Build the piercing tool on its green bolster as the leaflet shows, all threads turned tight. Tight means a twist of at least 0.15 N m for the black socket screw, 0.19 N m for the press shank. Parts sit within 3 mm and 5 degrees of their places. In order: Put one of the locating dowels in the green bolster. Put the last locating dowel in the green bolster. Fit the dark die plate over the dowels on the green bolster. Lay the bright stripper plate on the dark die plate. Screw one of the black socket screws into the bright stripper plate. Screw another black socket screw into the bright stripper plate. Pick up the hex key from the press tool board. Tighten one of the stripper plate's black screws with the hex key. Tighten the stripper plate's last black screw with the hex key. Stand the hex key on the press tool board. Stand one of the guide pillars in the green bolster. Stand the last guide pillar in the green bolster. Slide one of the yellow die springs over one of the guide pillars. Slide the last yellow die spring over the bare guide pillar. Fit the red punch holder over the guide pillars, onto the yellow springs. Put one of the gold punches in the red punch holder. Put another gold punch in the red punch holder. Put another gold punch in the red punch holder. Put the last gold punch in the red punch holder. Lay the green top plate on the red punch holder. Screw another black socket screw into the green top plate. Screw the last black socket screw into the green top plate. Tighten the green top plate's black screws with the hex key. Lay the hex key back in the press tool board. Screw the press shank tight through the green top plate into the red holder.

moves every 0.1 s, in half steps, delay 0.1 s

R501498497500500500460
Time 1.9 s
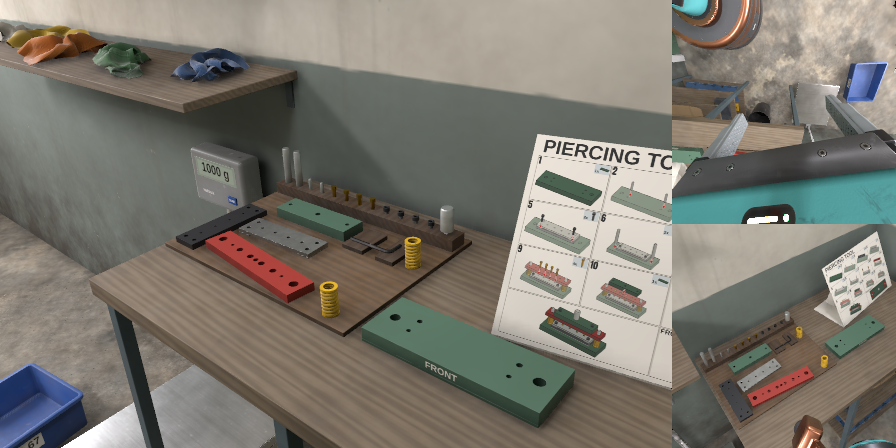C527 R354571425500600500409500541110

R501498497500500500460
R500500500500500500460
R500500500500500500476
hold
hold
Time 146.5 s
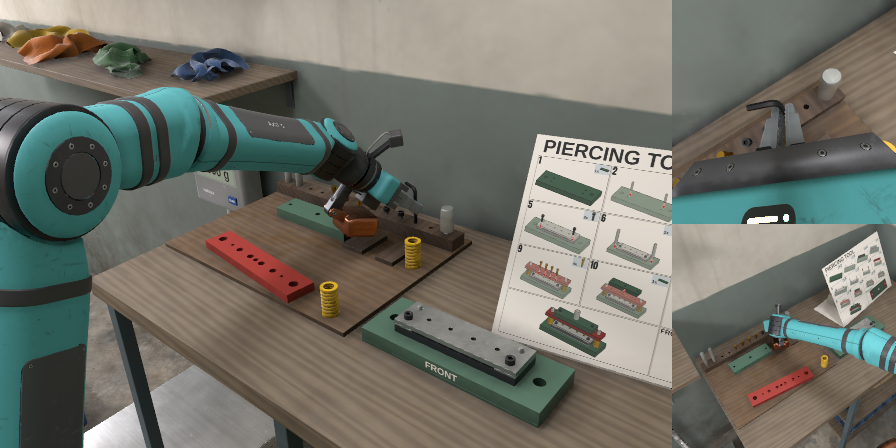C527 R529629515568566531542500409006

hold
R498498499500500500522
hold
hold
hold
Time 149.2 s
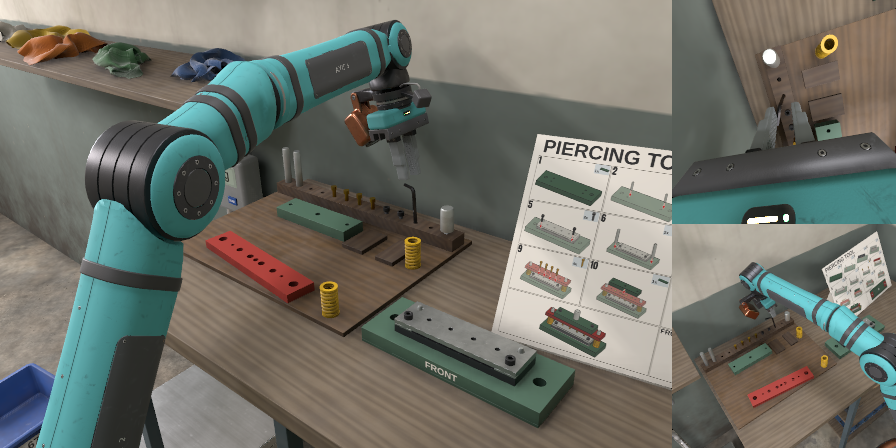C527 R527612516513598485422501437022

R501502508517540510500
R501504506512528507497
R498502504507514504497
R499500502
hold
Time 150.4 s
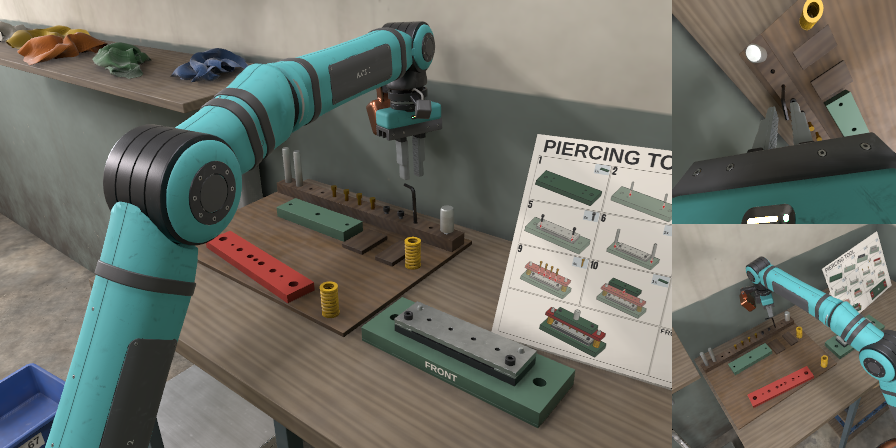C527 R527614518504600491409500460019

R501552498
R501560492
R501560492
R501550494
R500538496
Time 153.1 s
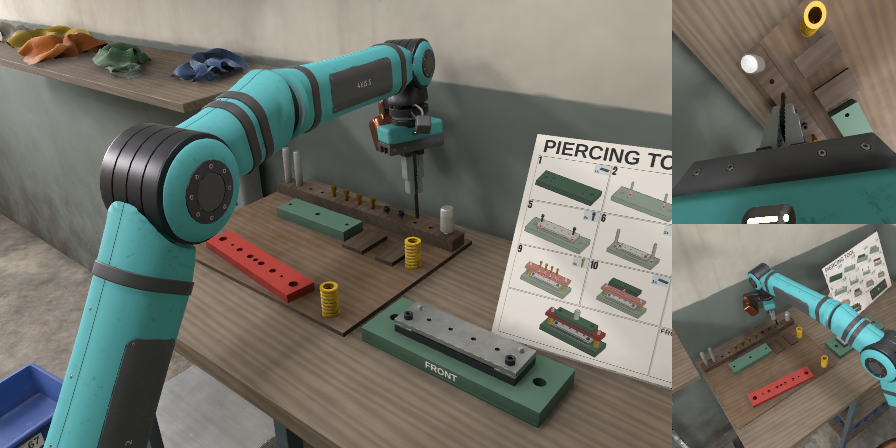C527 R529617511504599490408500460005

R519476366
R520484363504500502500
R520486363
R521488361504500502500
R519488360
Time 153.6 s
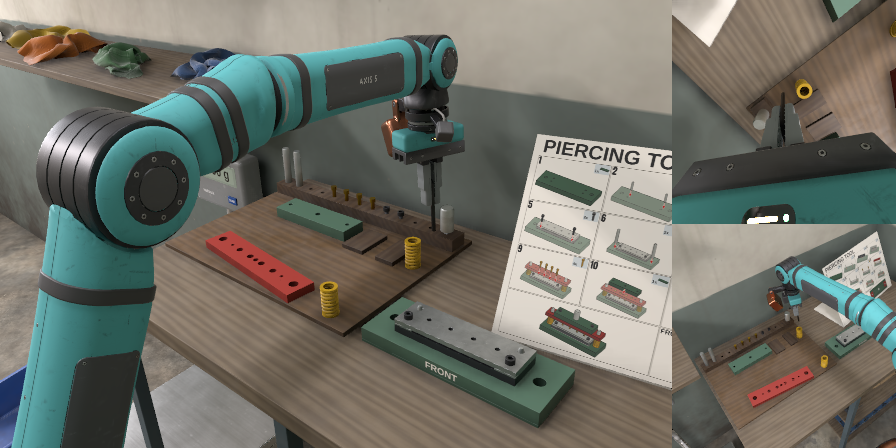C527 R533613483503600493408500460005

R519488360504502502500
R518488362
R518488362504500502500
R519488363
R520488361504500502500
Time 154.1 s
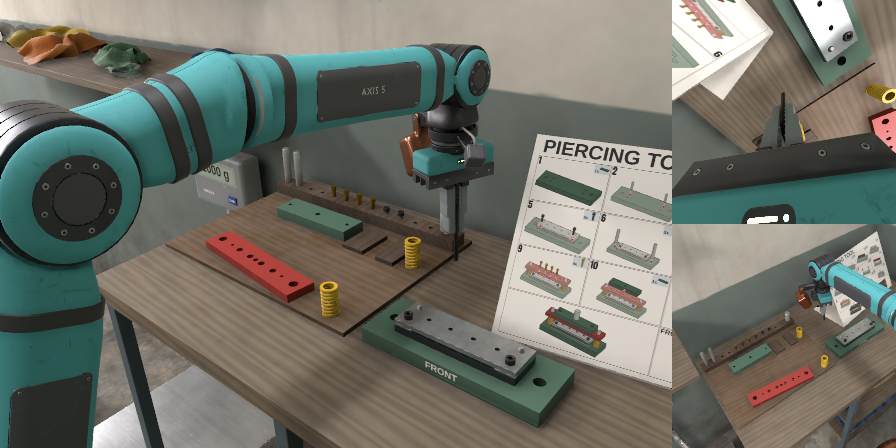C527 R538611454502600496408500461005

R519488360
R519490360502502501500
R518490362502500501500
R518492366502500501500
R517498379502500501500
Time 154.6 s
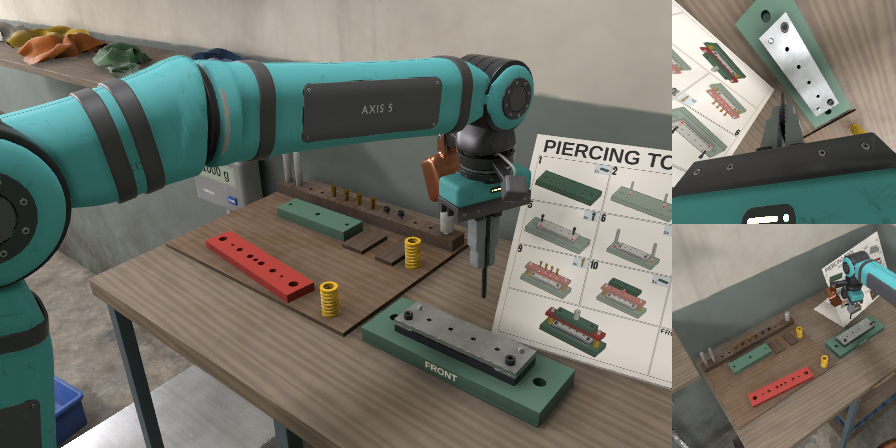C527 R542610426501600498408500461005

R514502395502500501500
R511508424
R507510449
hold
R498504488
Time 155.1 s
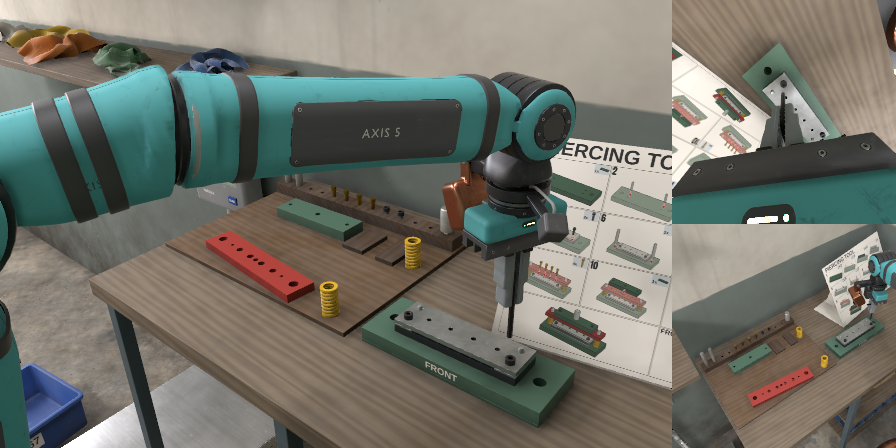C527 R545611408500600500408500461005

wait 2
R498496499
hold
R498502499
R498514499501502498500
R498524499
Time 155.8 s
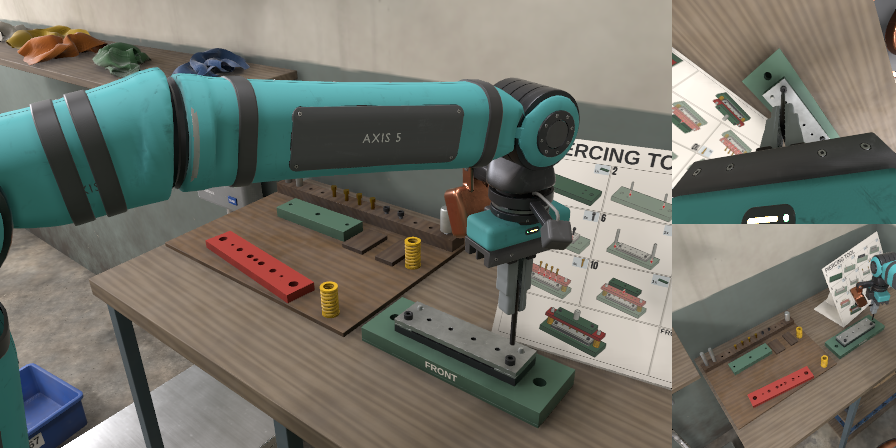C527 R545612407500600499408500461005

R496526500
R496524500500502500500
R496520500
R498514499
hold
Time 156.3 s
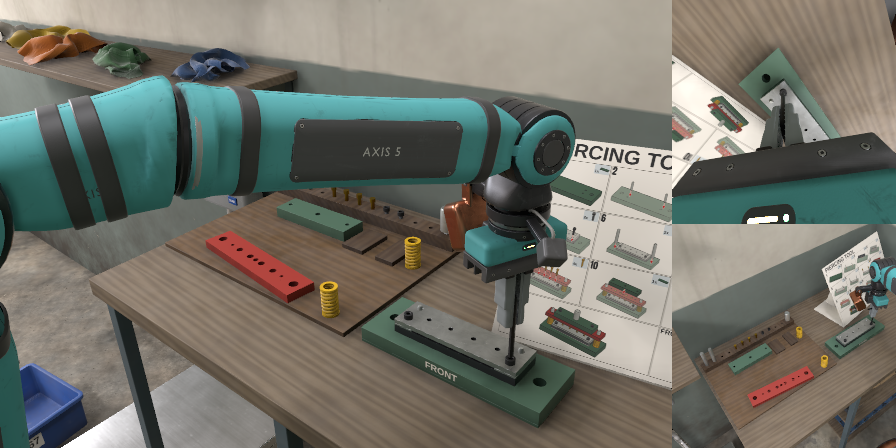C527 R545618407500600500407500462005

hold
hold
hold
R498498499500514500500
R500498500500528500500
R500498500500540500500
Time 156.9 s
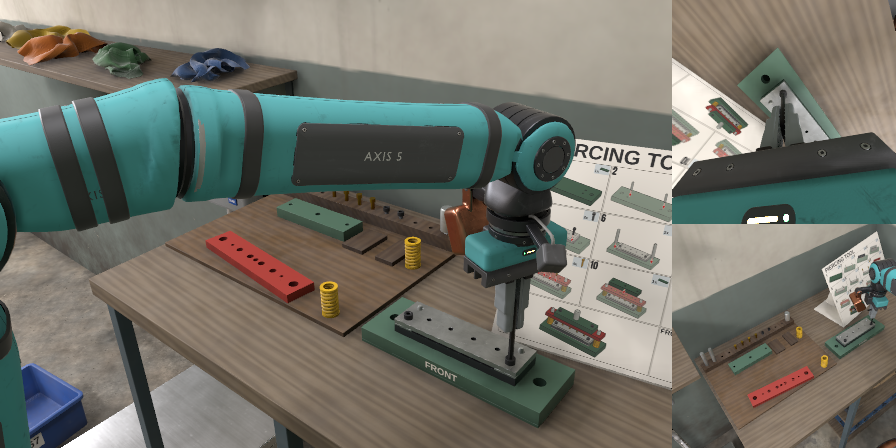C527 R545619407500600500406500466005

R500498500501544498500
R500498500501546498500
R500498500500548500500
R500498498500548500500
R500498498500548500500
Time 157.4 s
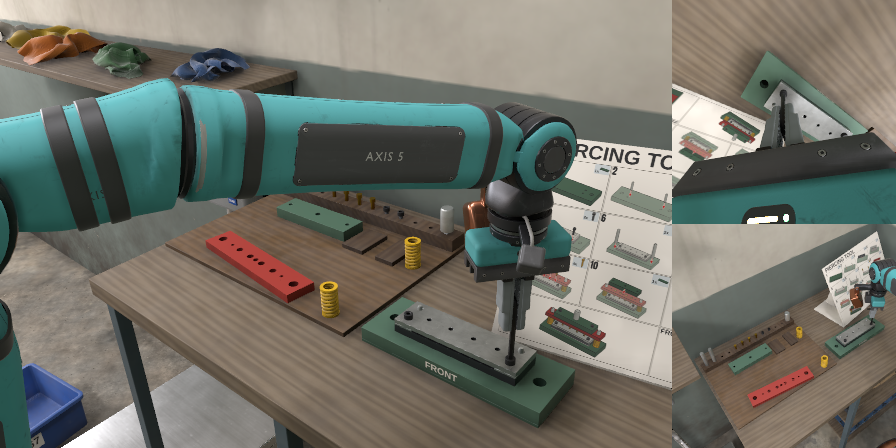C527 R546619407500600500400500495006

R500498498500548500500
R500498498500546500500
R500496498500534502500
hold
R498496498500510502500
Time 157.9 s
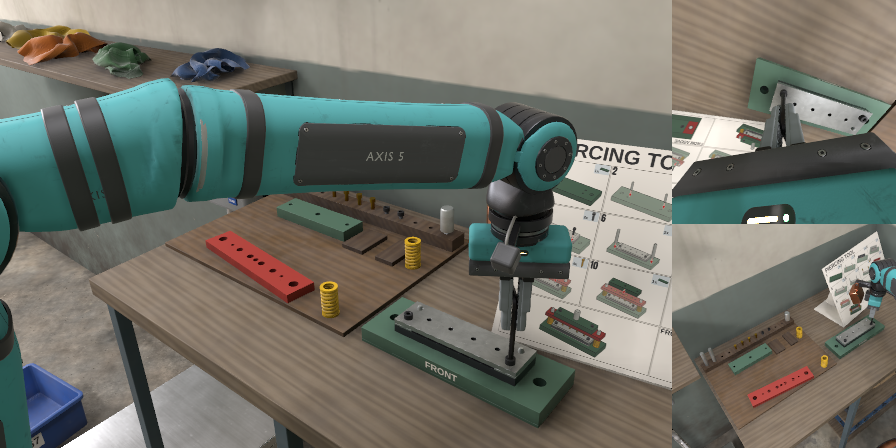C527 R546619407501600500403501523007

hold
hold
hold
R496496499500490502500
R496496499499476502500
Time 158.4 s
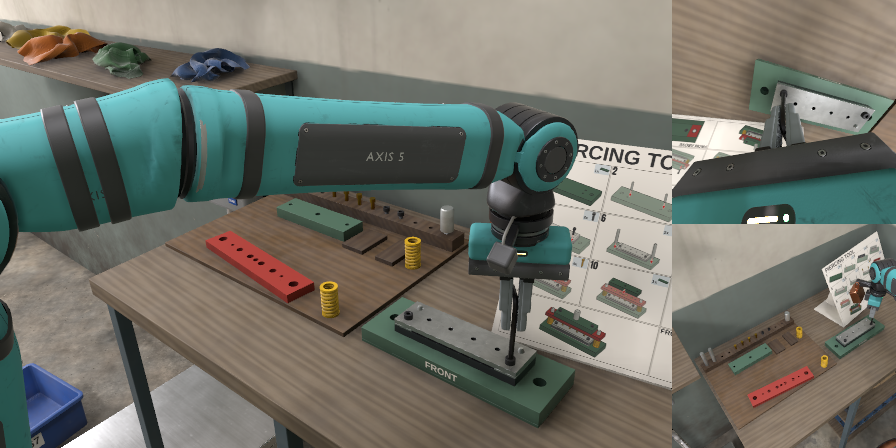C527 R546619407501600500403501524007

R496496501499466502500
R496496501500464500500
R496496501500474500500
hold
hold
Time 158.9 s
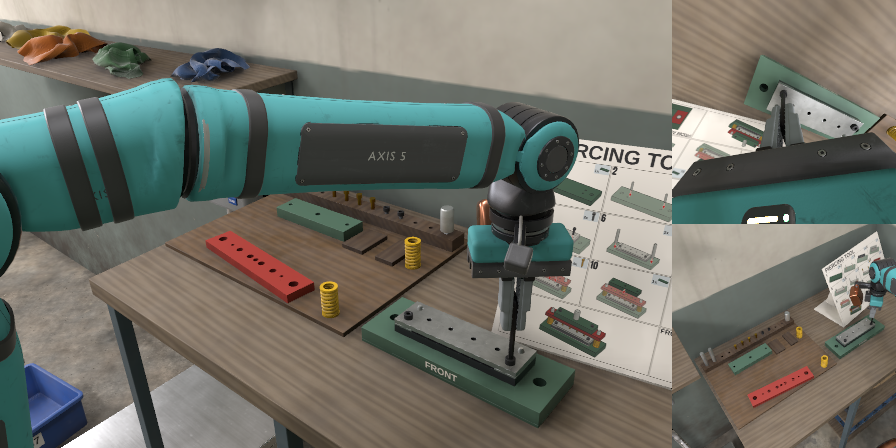C527 R546619407500600500400500503005

hold
hold
R498482500
R494466502
R478450516502506500500
R459446535502514500500
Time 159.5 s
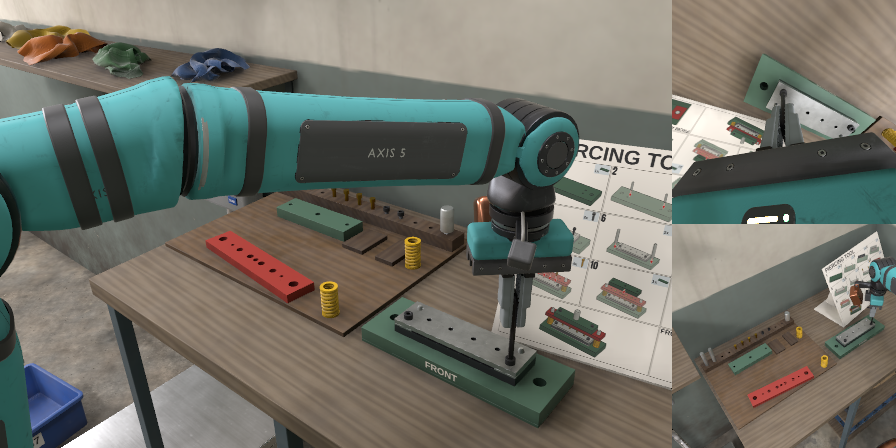C527 R545616407500600500400500502005

R432456560500522500500
R414472578500530500500
R401486589500534500500
R401494590500536500500
R409502582500532500500
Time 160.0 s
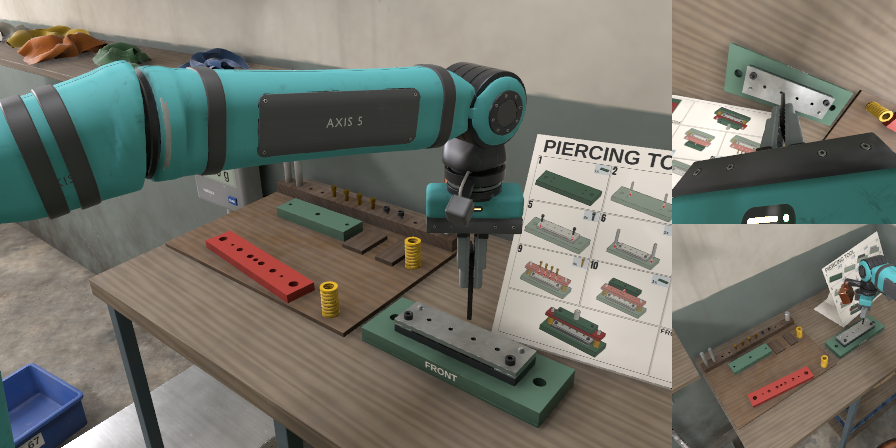C527 R530609421500600499402500521005

R422508570502528500500
R442512550502520501500
R462516532503514501500
R480512516
hold
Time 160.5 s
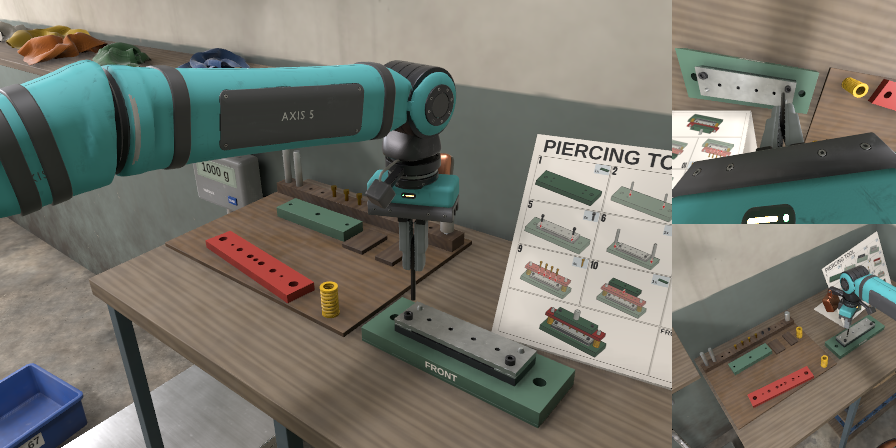C527 R517612434500600500407500537005

hold
hold
R497508499500498500500
R497520499500496500500
R496526500
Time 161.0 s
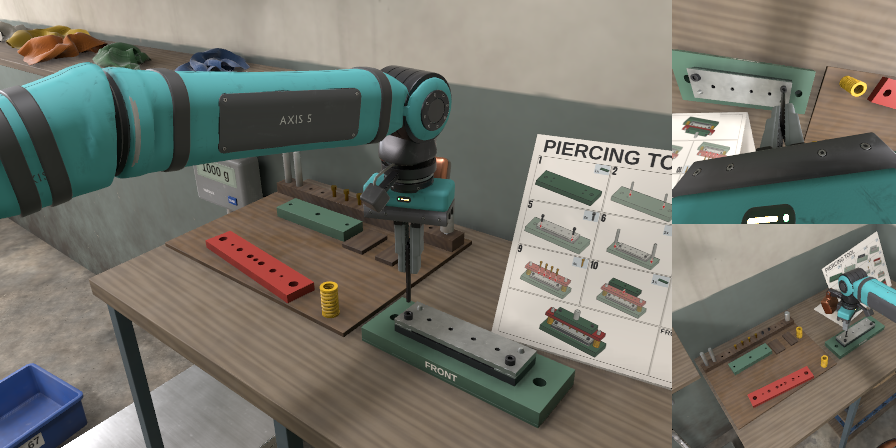C527 R517614434500600500407500536005

R496524500
R497520499499498498500
R498516501
R498510501
R498504501500500500500
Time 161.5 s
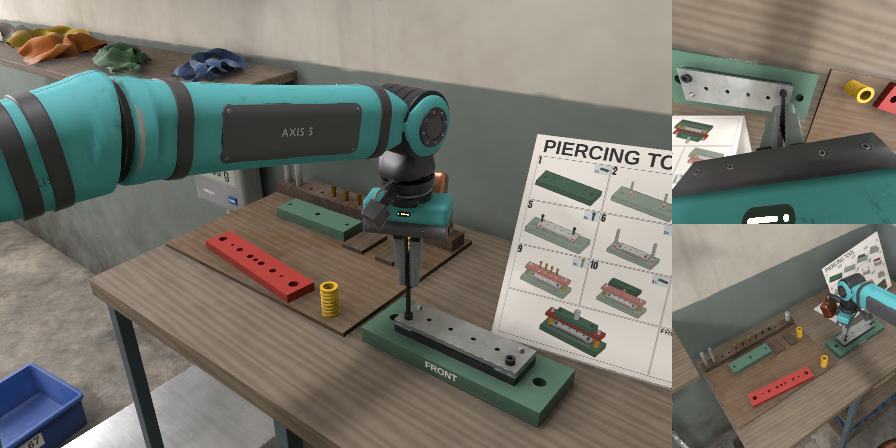C527 R517618434500600499406500535005

hold
hold
R499498498502514499500
R499498498502528499500
R499498498502540499500
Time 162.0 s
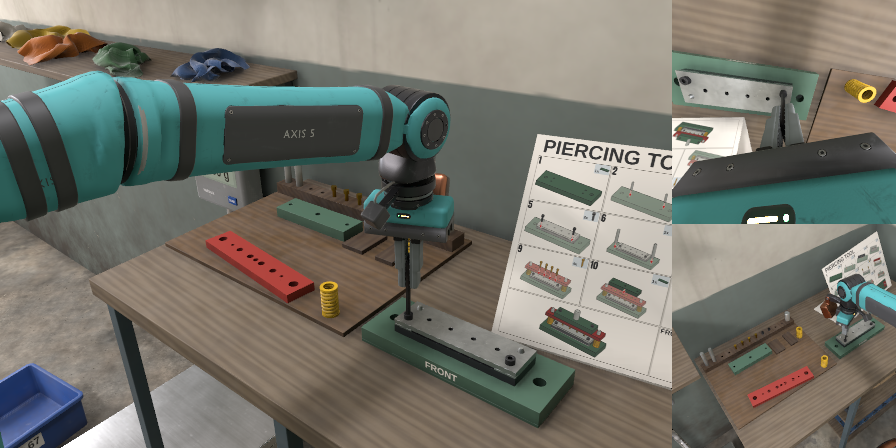C527 R517619434500600500409500541005

R499498498500544500500
R499498498500546500500
R501498497500546500500
R501498497500546500500
R500498497500546500500
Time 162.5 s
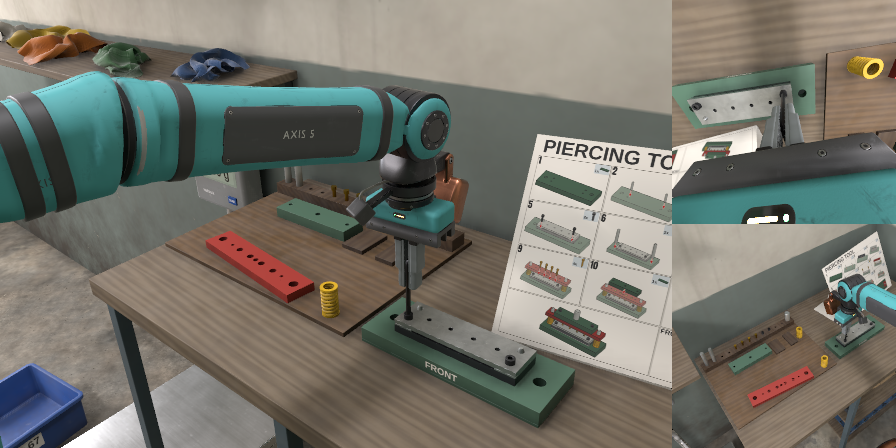C527 R517619434500600500426500567006

R500498497500548500500
R500498497501546501500
R498498499502534501500
hold
hold
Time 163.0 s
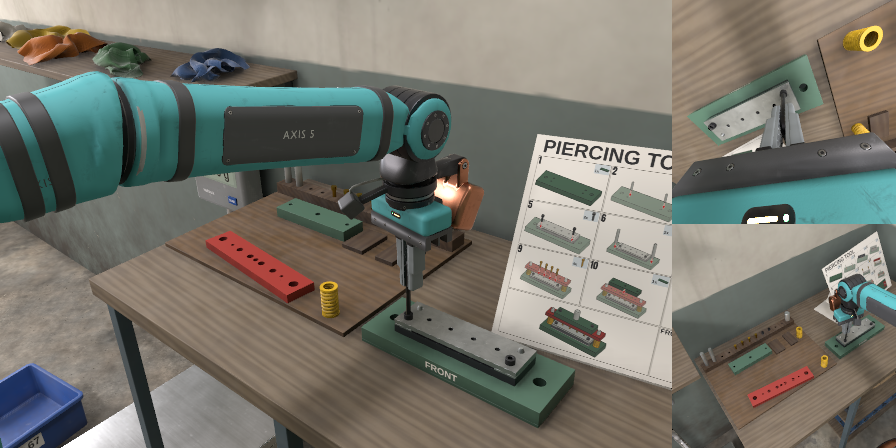C527 R518619434501600499445501583006

hold
hold
R498496499502496501500
R497496501501486503500
R497496501502480501500
R497496500502478501500
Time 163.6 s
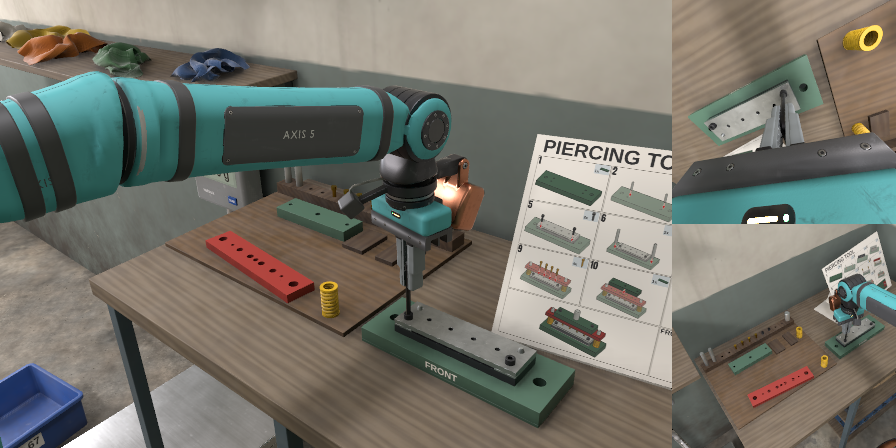C527 R518619434500600499441501581006

R497496500500482500500
R497496500500490500500
hold
hold
R498482499
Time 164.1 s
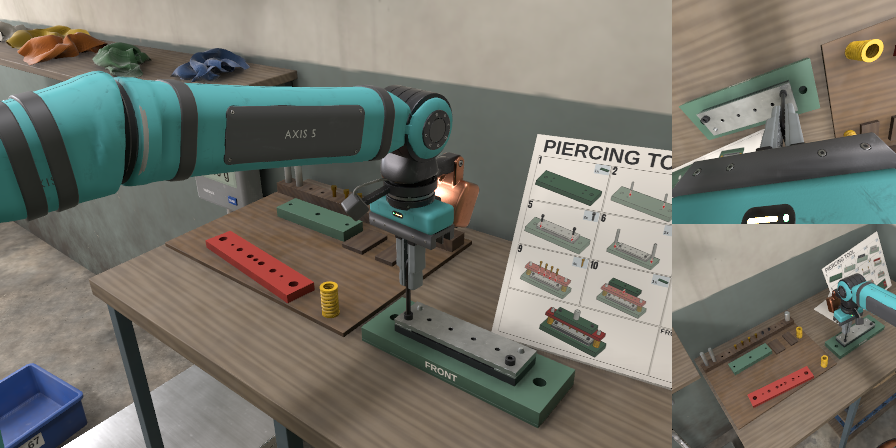C527 R517619434500600499434500575005

R499466502
R501454523501510498500
R506454548501520498500
R510466577500532500500
R513480595500540500500
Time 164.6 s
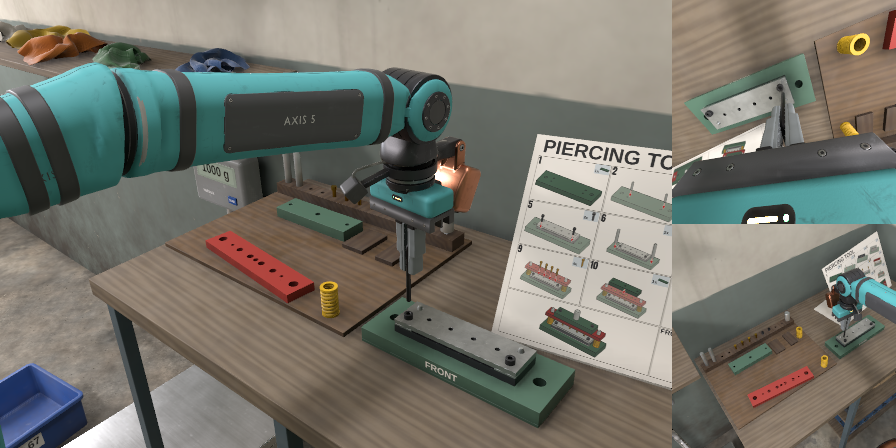C527 R518612438500600500439500579005

R514494607500544500500
R513500610500546500500
R515504611502546501500
R515506610502548501500
R516508611502548501500
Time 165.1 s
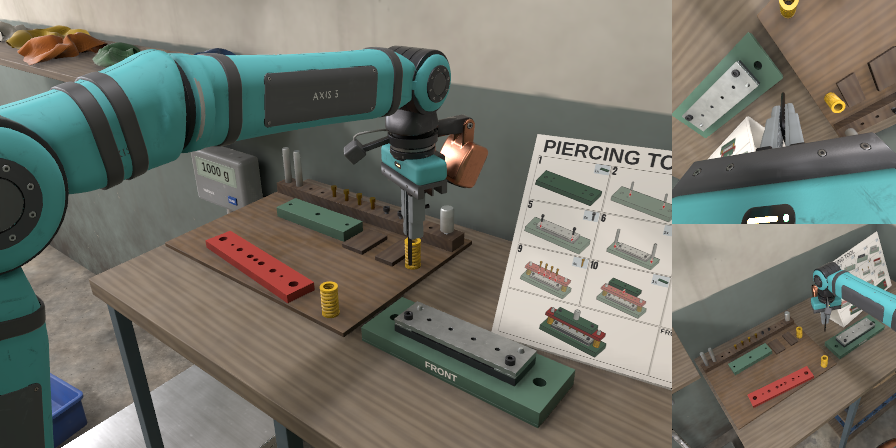C527 R522611461500600499468501595005

R514508611500548500500
R516508612500546500500
R515508612500546500500
R515508612502546500500
R514508610502546498500
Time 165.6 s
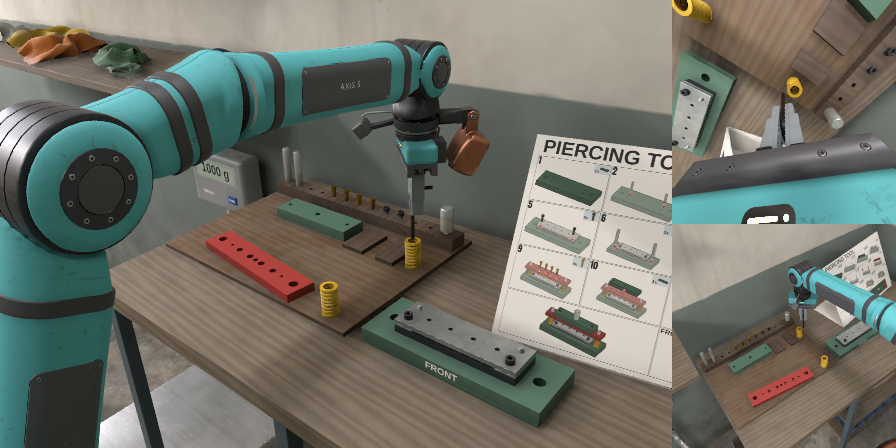C527 R526613484499600499502501600005

R514508609502546498500
R513510607500546500500
R512514597500542500500
R511518584500534500500
R507518561502524499500
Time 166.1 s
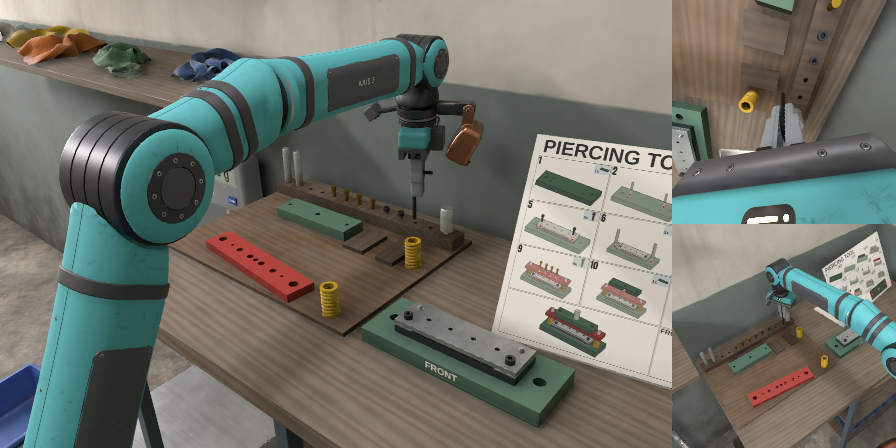C527 R529616507500600499534501594005

R504516539502516499500
R501510519
R499504507500504500500
hold
hold
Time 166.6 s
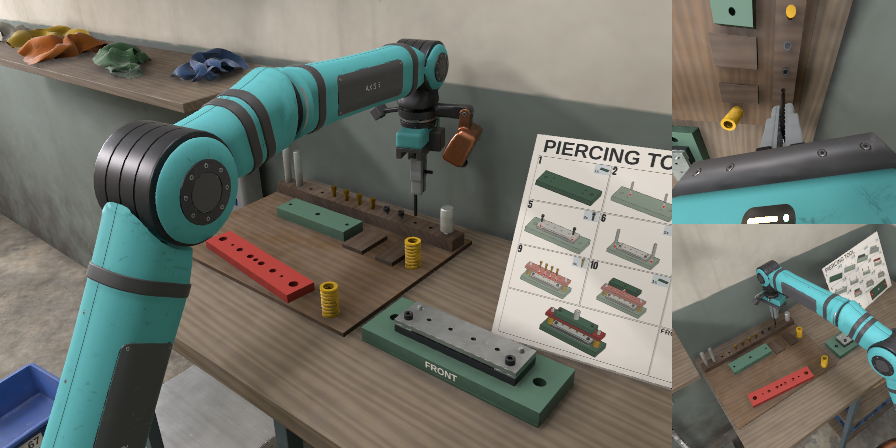C527 R530619514500600500543500590005

hold
R497508499
R497518499
R497524499
R497520499
R497512499
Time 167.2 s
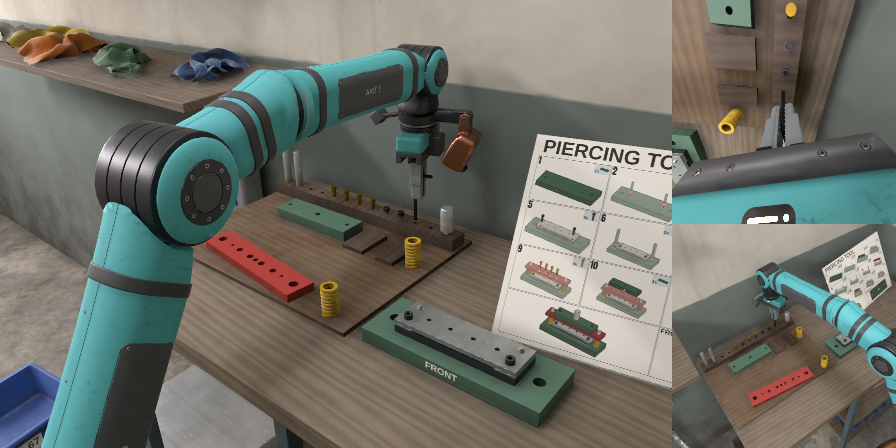C527 R530622514500600500543500590005

hold
hold
R499498498
hold
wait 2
R497508499
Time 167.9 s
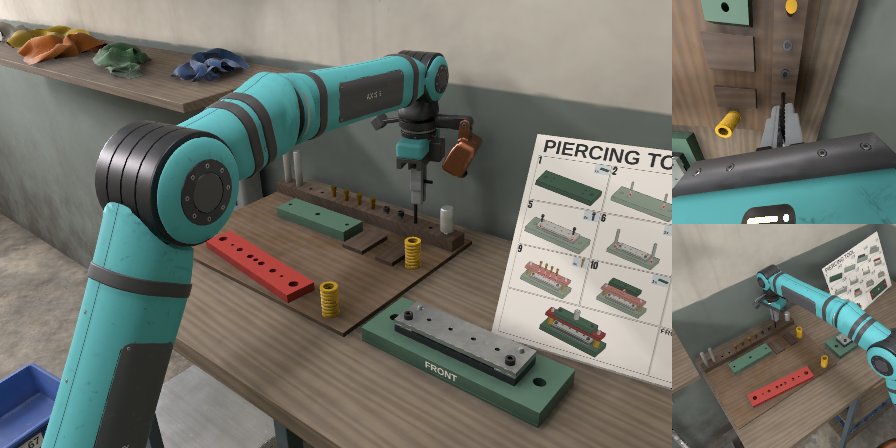C527 R530624514500600500543500590005

R497518499
R497526499
R497522499
R497514499
hold
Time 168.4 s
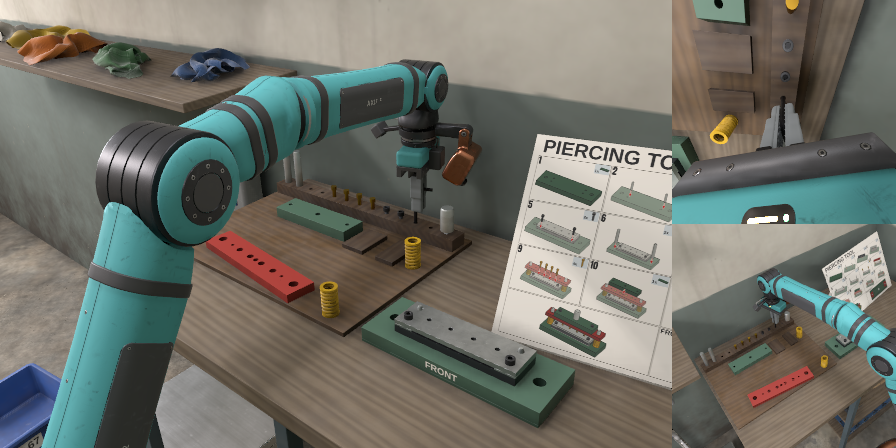C527 R530629514500600500543500590005

hold
hold
R497498499500500500515
hold
hold
hold
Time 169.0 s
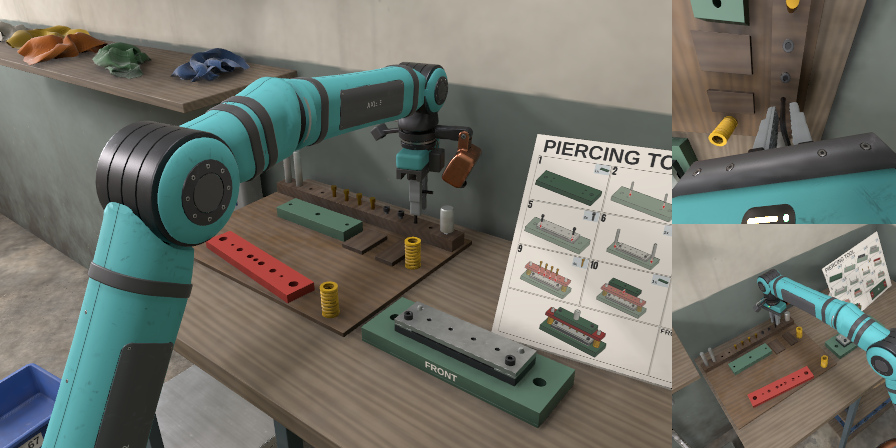C527 R530629514500600500543500590020

hold
hold
R499478498
R499458498
R499432498
R497412499
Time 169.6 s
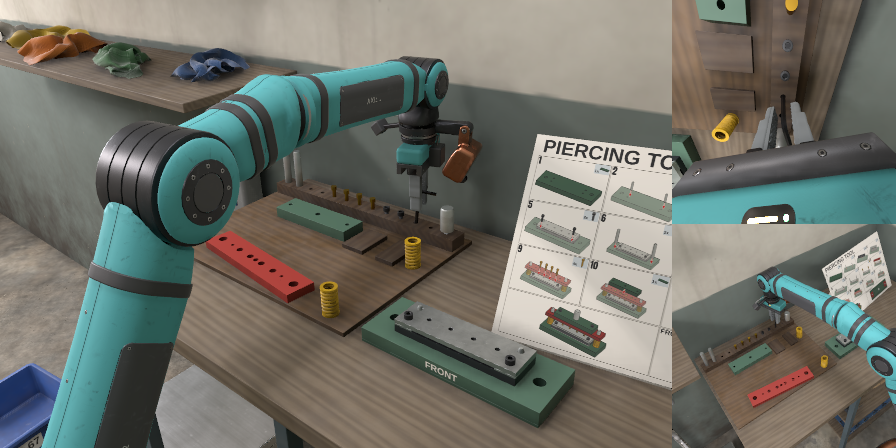C527 R530624514500600500543500590020

R496392502
R489380505
R468392526502504504500
R442414550503506507500
R415454574504508509500
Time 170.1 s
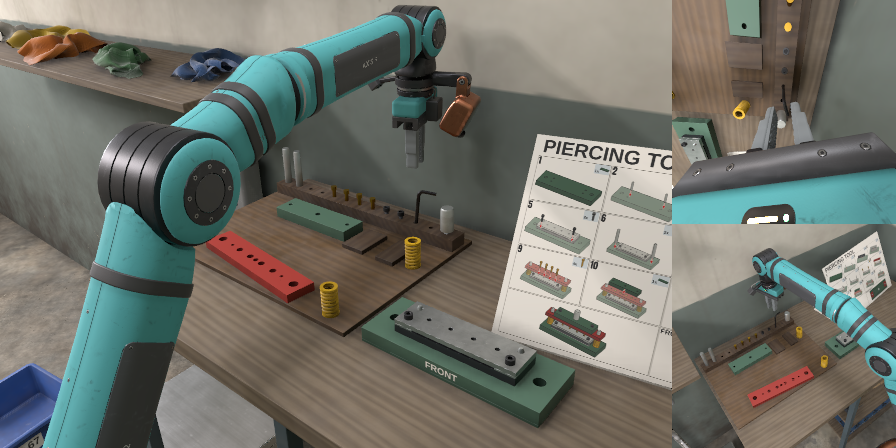C527 R526602517498600501544500590020

R403484588505508511500
R395504593506508512500
R393510594506510512503
R392512594507510512500
R393514596507510512500
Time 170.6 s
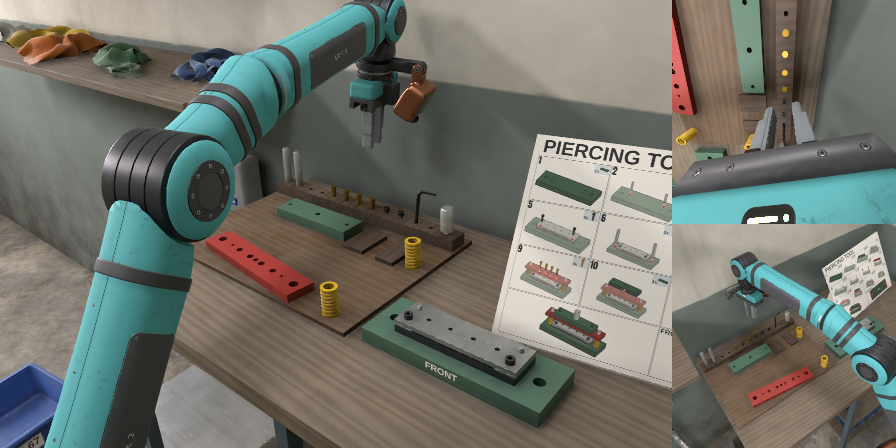C527 R506602536491599505550500587023

R394514596508510514500
R394514596510510513500
R396516594509510511500
R397516591509508511504
R409518584507508510500
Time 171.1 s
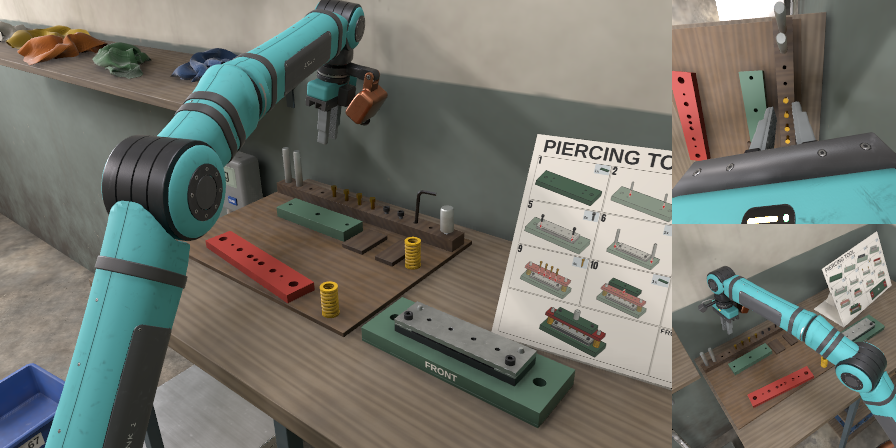C527 R484605557483598511556500583026

R423520571507506510500
R445518550505506507500
R463518531503504505500
hold
R492504503
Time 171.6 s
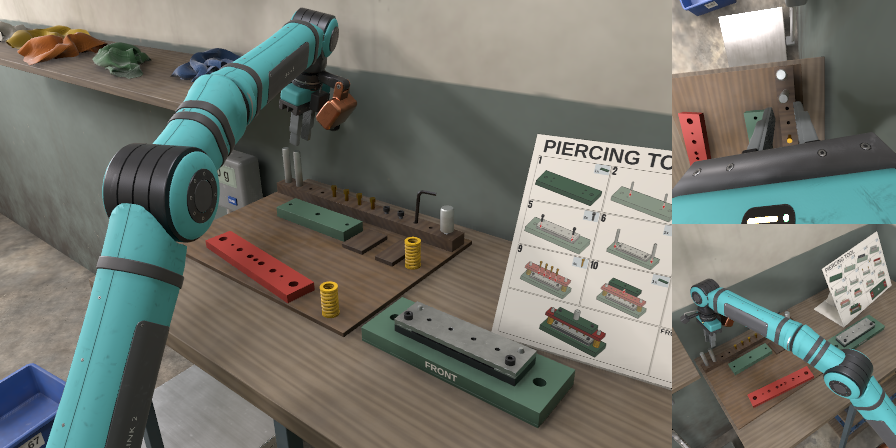C527 R472609567480597514559500581027

hold
hold
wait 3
R502498496
hold
hold
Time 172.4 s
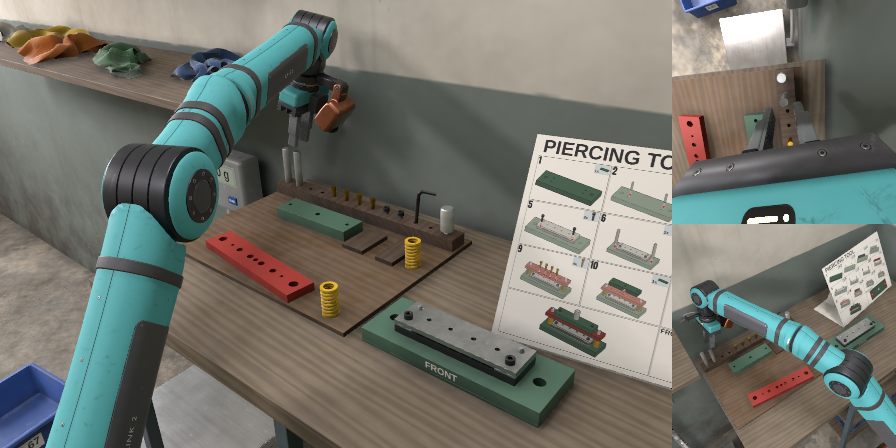C527 R472610567479597515559500581027

hold
hold
R497514500
R494530502
R490548507
R488554507
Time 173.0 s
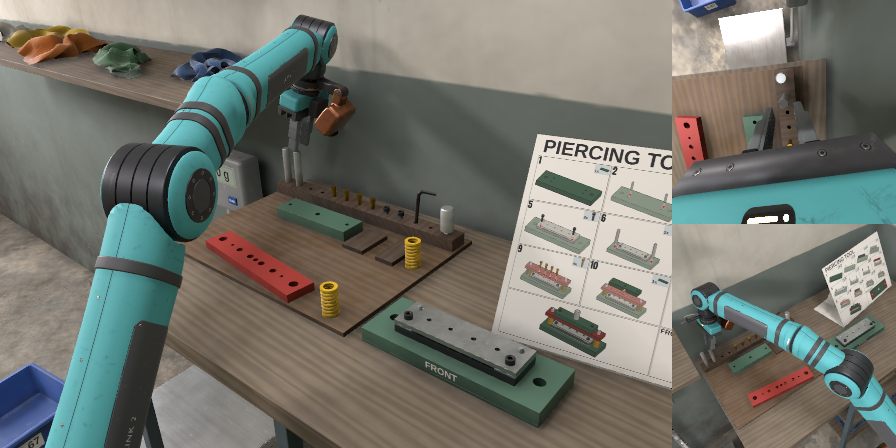C527 R472614568479597515559501581027

R489548505
R491536504
R494520502
R497508500
hold
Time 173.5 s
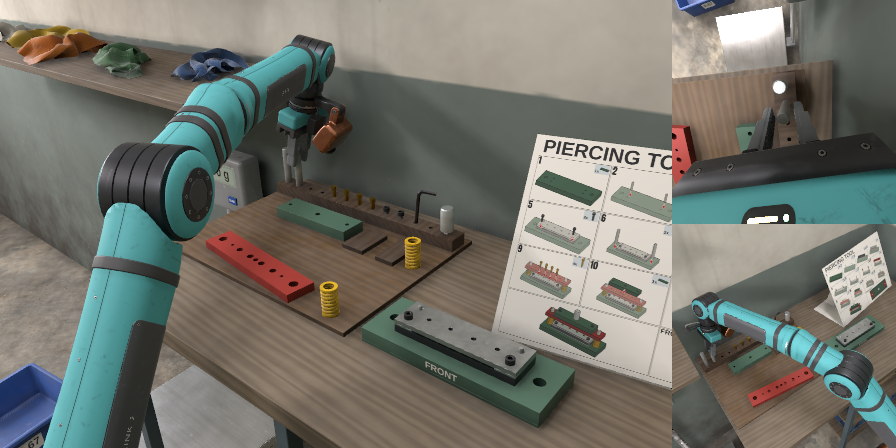C527 R470622569479597515559500581027

R500496497500500500473
hold
hold
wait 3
R499486498
R499472498
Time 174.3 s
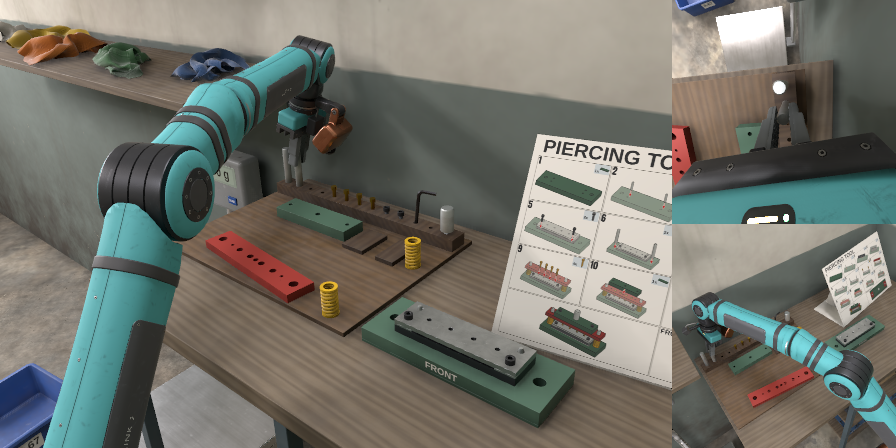C527 R470622569479597514559501581015

R499454498
R501438494
R507418485
R515406469
R531418438
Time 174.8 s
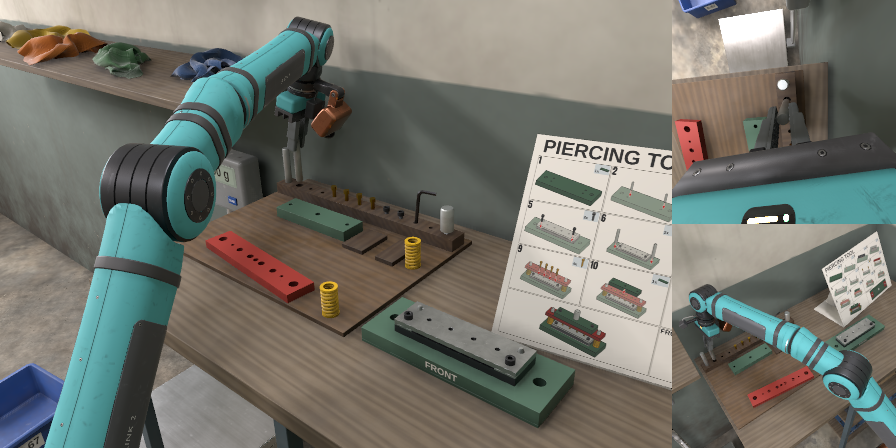C527 R471609568479597514559501581015

R547442404
R559468380
R563482370
R565492368500500500500
R565494368
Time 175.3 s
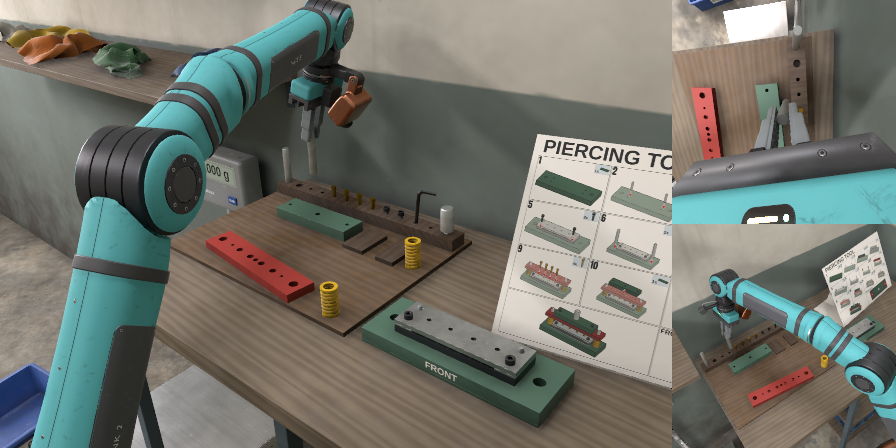C527 R482602545479597515559500581015

R565496368
R567494367
R567494367
R564494367
R564494367499502498500
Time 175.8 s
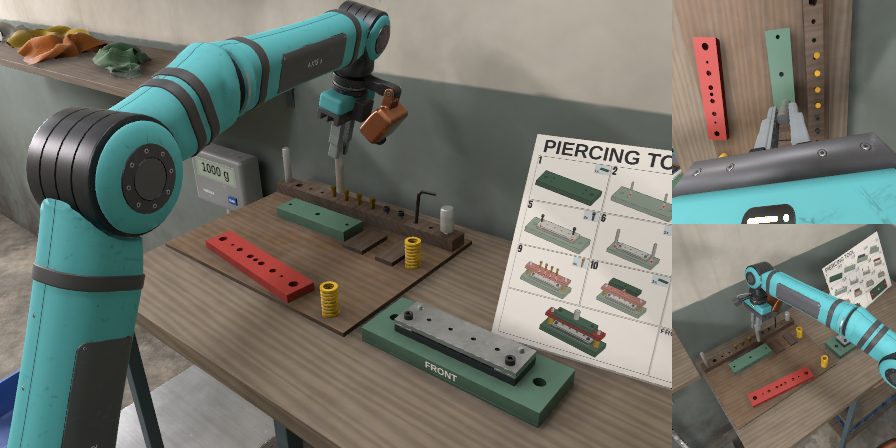C527 R496602518478596515559500581015

R564496367
R565494368
R564494368
R565494369
R564496368
